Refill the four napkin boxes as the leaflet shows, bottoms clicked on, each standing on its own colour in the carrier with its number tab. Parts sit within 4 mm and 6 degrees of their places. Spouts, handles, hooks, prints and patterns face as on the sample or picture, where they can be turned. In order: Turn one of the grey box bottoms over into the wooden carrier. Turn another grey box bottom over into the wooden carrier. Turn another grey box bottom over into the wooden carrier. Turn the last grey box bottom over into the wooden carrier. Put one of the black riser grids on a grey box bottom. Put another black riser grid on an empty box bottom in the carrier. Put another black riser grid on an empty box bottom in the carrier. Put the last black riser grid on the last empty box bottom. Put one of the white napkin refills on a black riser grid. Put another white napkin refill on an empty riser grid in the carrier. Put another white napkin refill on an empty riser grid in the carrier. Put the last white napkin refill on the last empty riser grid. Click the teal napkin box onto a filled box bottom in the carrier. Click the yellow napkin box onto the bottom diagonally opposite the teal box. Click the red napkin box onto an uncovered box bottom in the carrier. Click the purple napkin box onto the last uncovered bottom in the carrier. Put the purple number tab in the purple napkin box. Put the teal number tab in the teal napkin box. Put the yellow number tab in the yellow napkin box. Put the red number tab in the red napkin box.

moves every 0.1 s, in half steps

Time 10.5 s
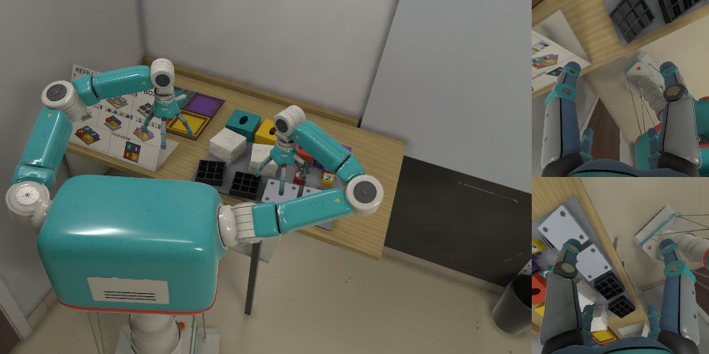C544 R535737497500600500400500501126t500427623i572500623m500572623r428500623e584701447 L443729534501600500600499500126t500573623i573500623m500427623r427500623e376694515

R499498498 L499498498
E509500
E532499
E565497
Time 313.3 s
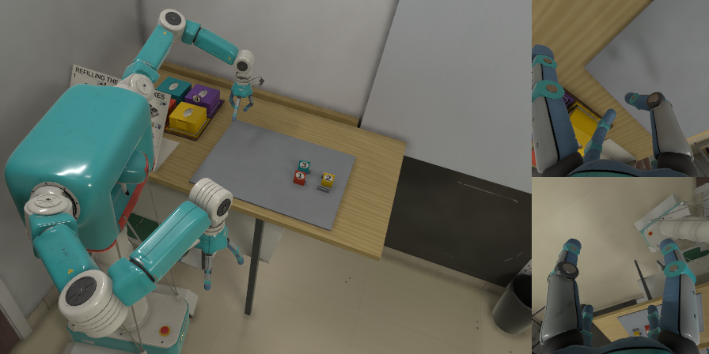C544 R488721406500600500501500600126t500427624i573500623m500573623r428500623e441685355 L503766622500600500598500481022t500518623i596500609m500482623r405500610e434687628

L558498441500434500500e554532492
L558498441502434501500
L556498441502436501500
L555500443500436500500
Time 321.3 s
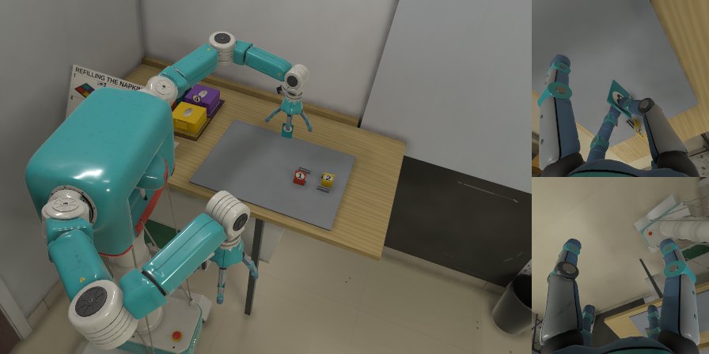C544 R497721398500600500508500600126t500427624i573500623m500573623r428500623e447685350 L546754587500600500524500597000t500508623i584500618m500494624r417500618e481696613

L421498576500508500500
L421498576500508500500
L421496576500510502500
L421496576500510502500
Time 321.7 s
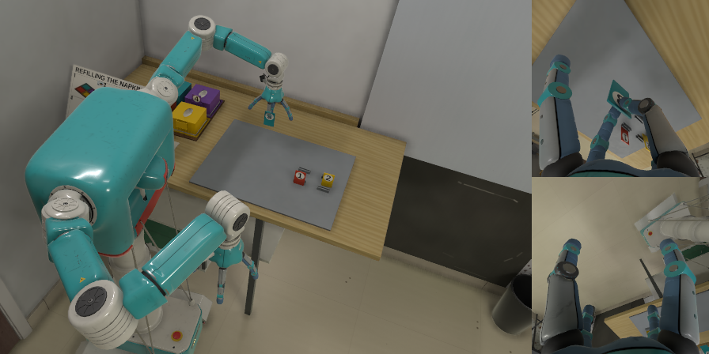C544 R497721398500600500508500600126t500427624i573500623m500573623r428500623e447685350 L528754603500600500531500595000t500508623i584500618m500494624r417500618e462687621

L421498576500508500500
L421498578500508500500
L421498578500508502500
L421498576500508502500e434464493
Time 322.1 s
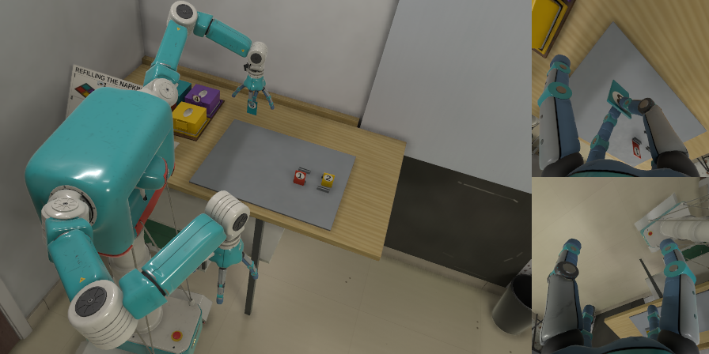C544 R497721398500600500508500600126t500427624i573500623m500573623r428500623e447685350 L511754620499600500536500593000t500508623i584500618m500494624r417500618e446676622

L421498576500510500500e436470491
L421496576500510500500
L421496576500508500500
L426498575500508500500
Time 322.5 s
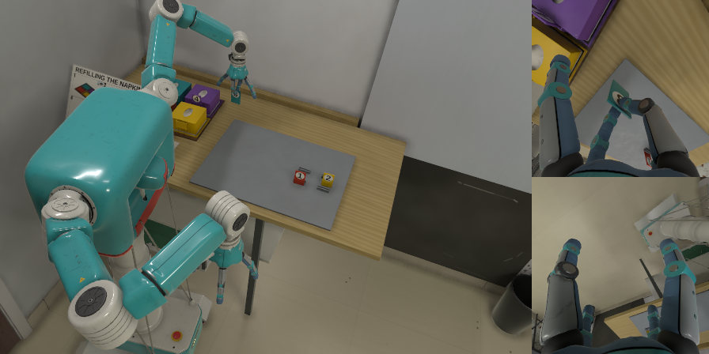C544 R497721398500600500508500600126t500427624i573500623m500573623r428500623e447685350 L494754637500600500543500590000t500508623i584500618m500494624r417500618e433670619

L429498571500508500500
L439498559500508502500
L457498540
L475498523502504500500
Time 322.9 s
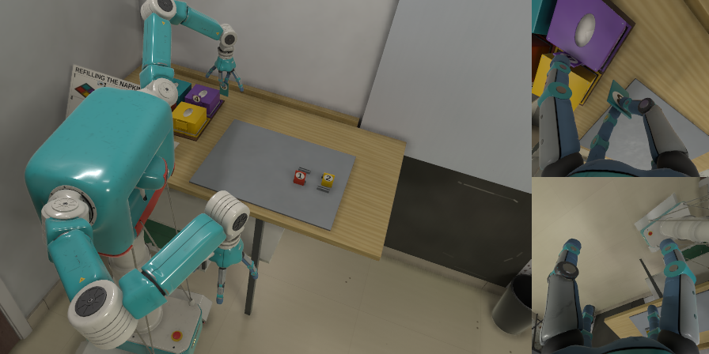C544 R497721398500600500508500600126t500427624i573500623m500573623r428500623e447685350 L482754648499600500547500588000t500508623i584500618m500494624r417500618e427667617

hold
L498498502500500500500
L500498500
hold
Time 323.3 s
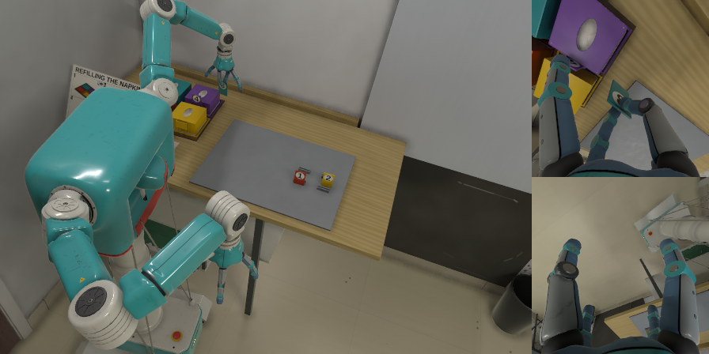C544 R497721398500600500508500600126t500427624i573500623m500573623r428500623e447685350 L482754649499600500547500588000t500508623i584500618m500494624r417500618e426667617

hold
hold
L500498500
hold
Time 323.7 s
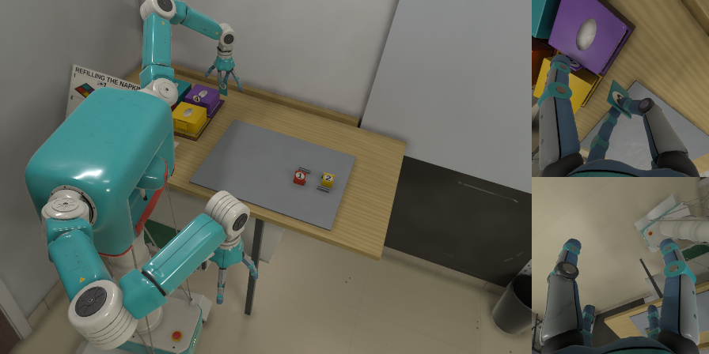C544 R497721398500600500508500600126t500427624i573500623m500573623r428500623e447685350 L482754649499600500547500588000t500508623i584500618m500494624r417500618e426667617

L500498500
hold
hold
B496500502
